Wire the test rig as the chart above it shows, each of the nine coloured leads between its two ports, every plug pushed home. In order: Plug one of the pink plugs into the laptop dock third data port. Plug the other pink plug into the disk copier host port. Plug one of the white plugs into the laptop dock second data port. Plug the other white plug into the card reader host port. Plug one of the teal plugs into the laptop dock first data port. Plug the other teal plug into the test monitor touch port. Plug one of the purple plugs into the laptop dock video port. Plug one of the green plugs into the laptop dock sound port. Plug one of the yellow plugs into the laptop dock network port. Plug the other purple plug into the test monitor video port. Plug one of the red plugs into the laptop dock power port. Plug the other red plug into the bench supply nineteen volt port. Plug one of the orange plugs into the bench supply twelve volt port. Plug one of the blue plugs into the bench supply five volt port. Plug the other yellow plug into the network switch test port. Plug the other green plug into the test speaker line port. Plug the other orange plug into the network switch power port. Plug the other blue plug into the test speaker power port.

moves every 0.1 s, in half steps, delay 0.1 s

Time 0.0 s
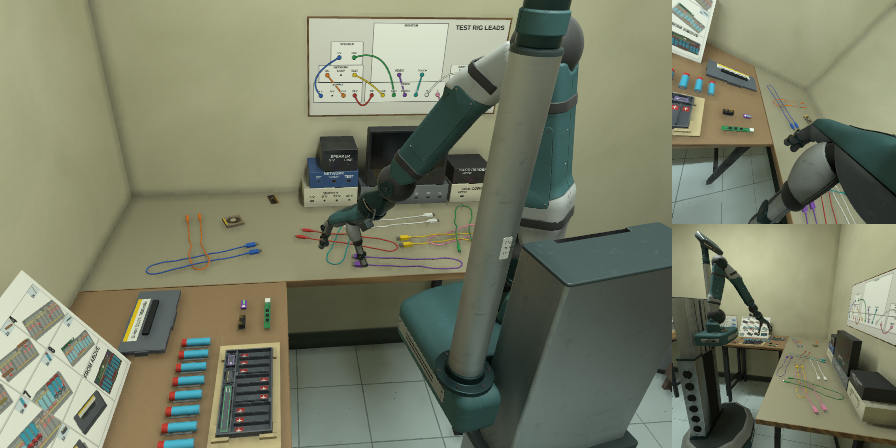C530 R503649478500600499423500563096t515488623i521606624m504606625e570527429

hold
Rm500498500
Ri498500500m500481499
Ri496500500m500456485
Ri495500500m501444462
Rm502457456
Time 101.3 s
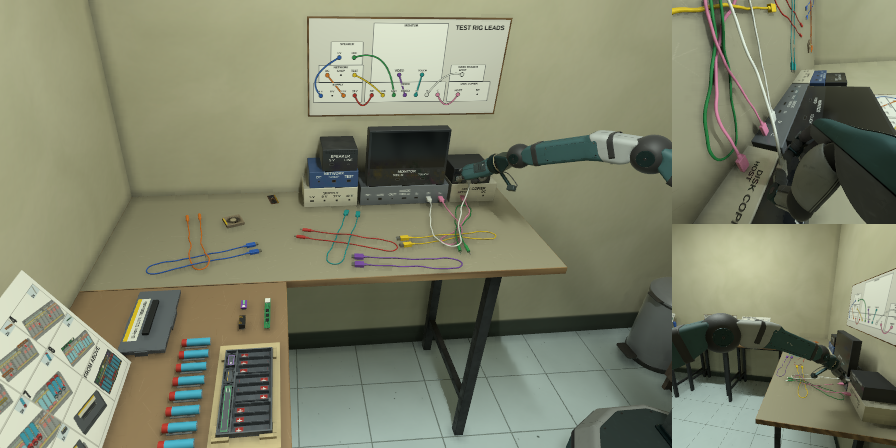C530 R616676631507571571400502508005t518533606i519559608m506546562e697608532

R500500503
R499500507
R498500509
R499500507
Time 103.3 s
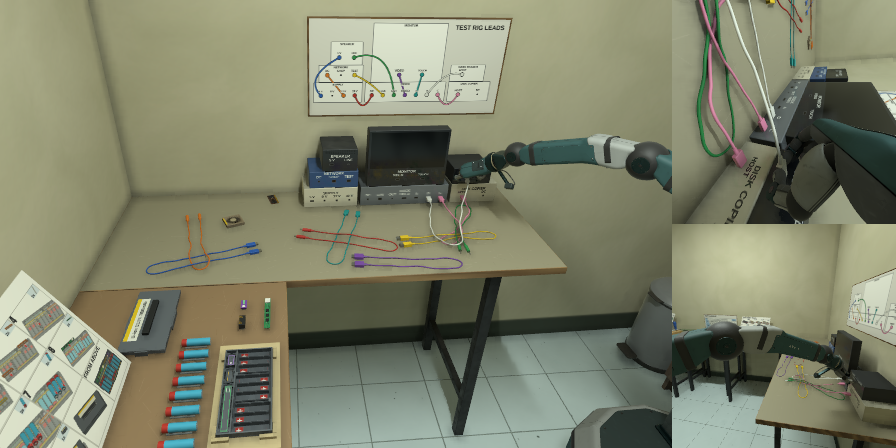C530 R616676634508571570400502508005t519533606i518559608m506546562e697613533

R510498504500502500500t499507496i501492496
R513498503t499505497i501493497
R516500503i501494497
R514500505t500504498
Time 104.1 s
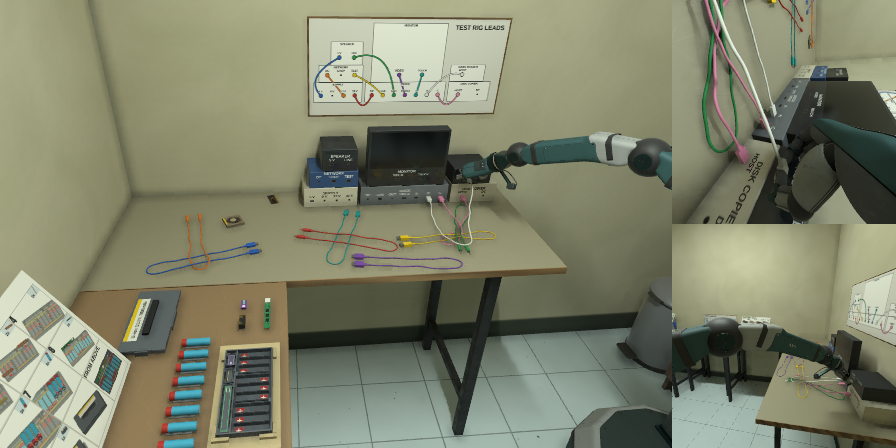C530 R618676634508570571400503509006t517533606i518562608m506546562e698610533

hold
Rt501504498m500499501
Rt501507496i501489495
Rt501510495i502487494
R506498505
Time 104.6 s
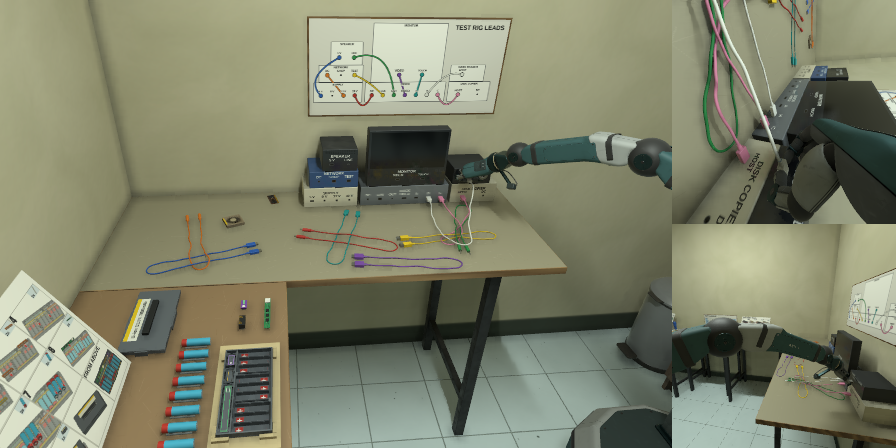C530 R618676634508570571400503509006t517533606i518561608m506545563e698610533

R506498508t502510495
R508500509499502501500
R508500512
hold
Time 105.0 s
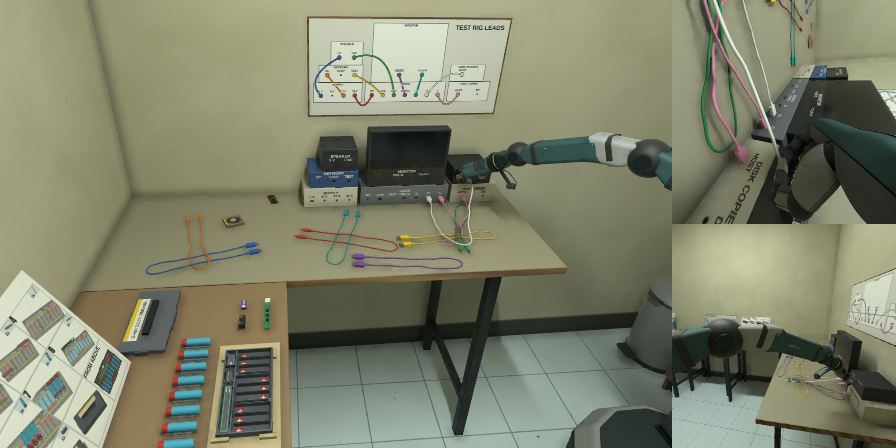C530 R617676634508571570400502509005t518533606i519561608m506545563e698611533

hold
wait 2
R506500505
R503500503500500500500t501507497i501490495
R501500501t500502499i500496498
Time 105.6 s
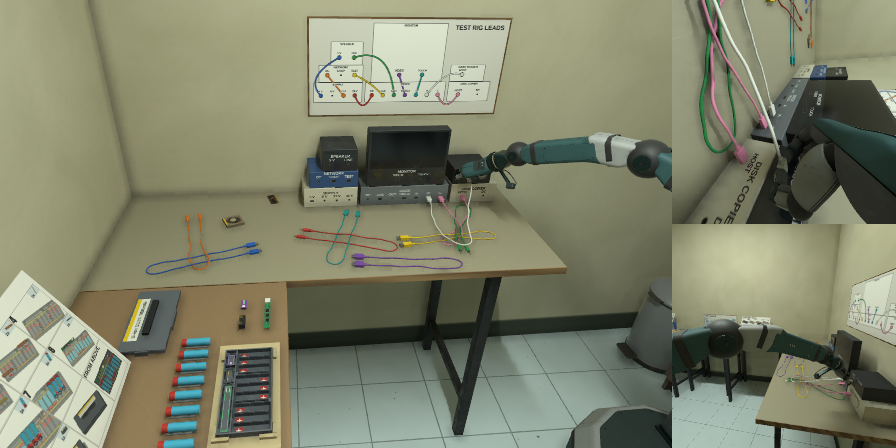C530 R617676634508571570400502509004t519534605i519561608m506545563e697611533

Rt500499500i500501500
Rt500497500i500503500
R504500504t500496501i500503500
R501500501
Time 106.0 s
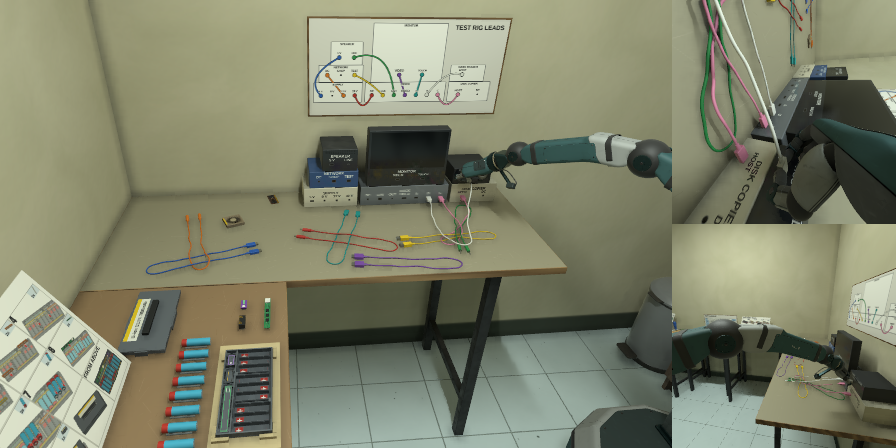C530 R617676635508571570400502509007t519532605i519563608m506545563e698611533

Rt500499500
R499500499i500501500
Rt499500500m500499504
Ri499501499m500500506
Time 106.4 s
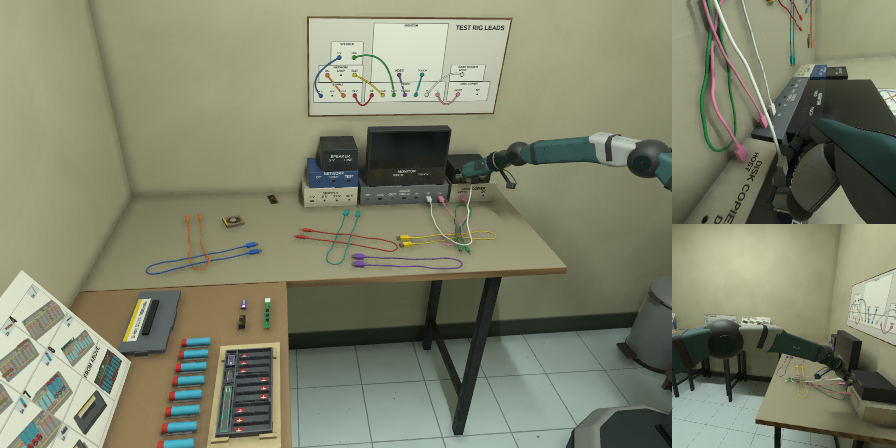C530 R617676635508571570400502509010t519530606i519565608m506545563e698611533

Rm500500506
R501500501i499500500m500500506
Rm500499505
R501500499t500499500m500499504
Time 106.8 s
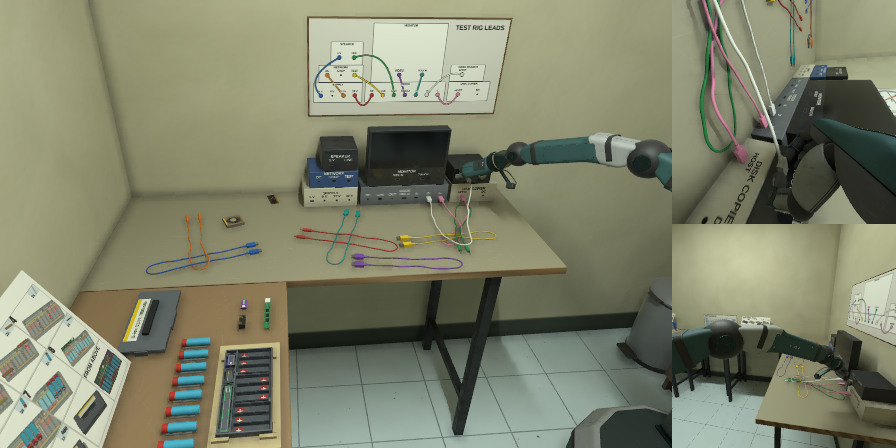C530 R617676635508571570400502509010t518530606i518565608m506544571e697611533

R501500490
R502502480500498500500
R501502474
R500502476500498500500
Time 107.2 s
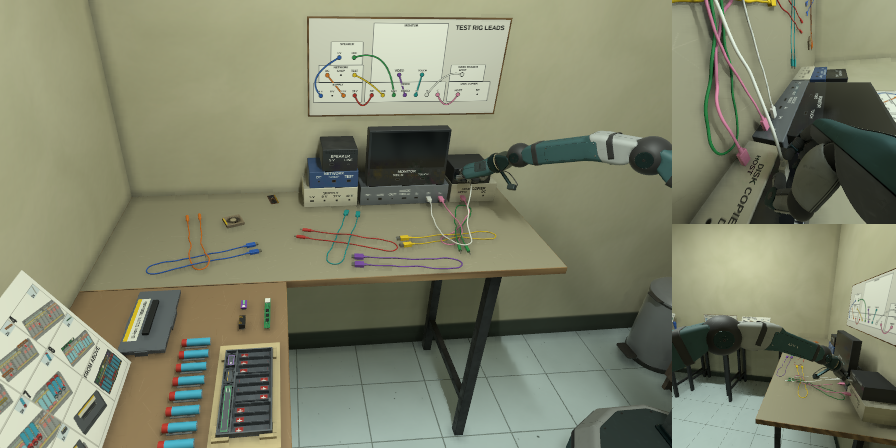C530 R617676632508571570400502509011t518529606i518565608m506543574e698609533

R500502484
hold
R499500499
Rt500505501i500495500
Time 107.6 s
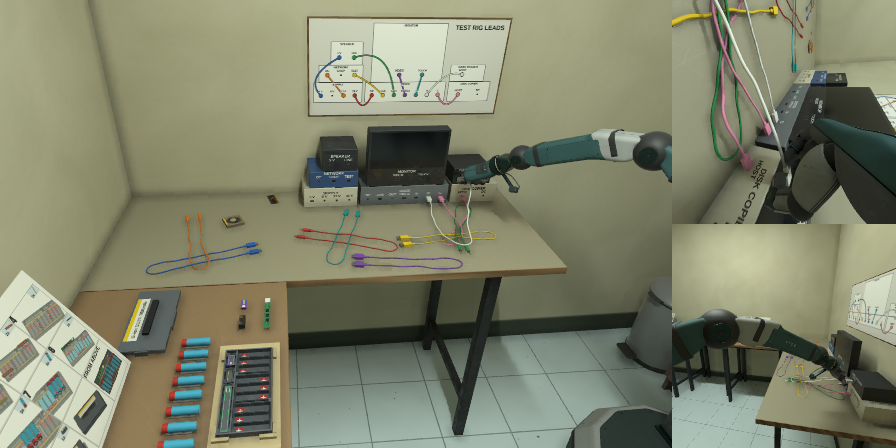C530 R618676630507571570400502508011t518529606i518565608m506543574e698605531

hold
Rt500504500i501495500
Rt500502500i501495500
hold
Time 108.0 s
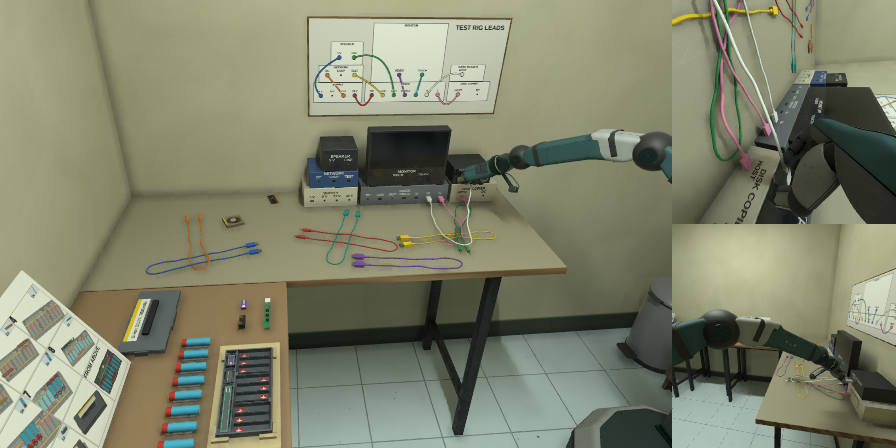C530 R617676630507571570400502508004t518533607i518560608m506543574e698605531

Rt500501500
Rt500502500
Rt500499499i500498499
Rt500502498i500496498m500500499
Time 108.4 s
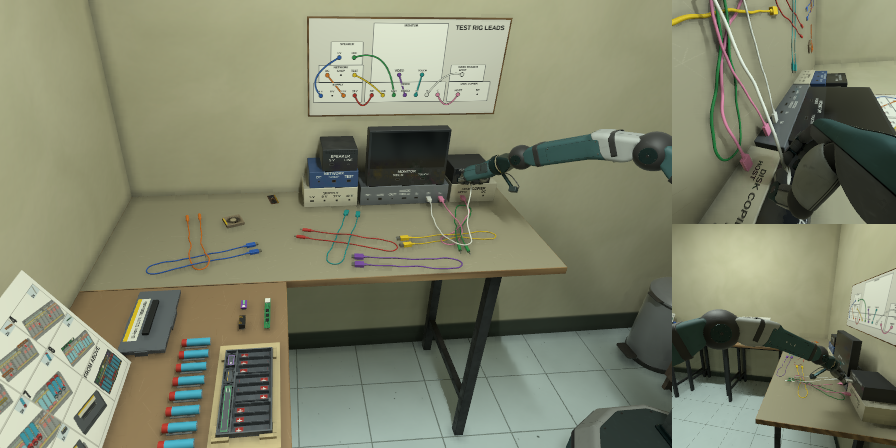C530 R617676630507571570400502508000t518535607i519557608m506543574e698605531

R502500504t500500499i500499499m500500501
R505500510t500503499i500498499m500500499
R505500512500502500500t500501501i500502501m500500501
R505500512i500503501
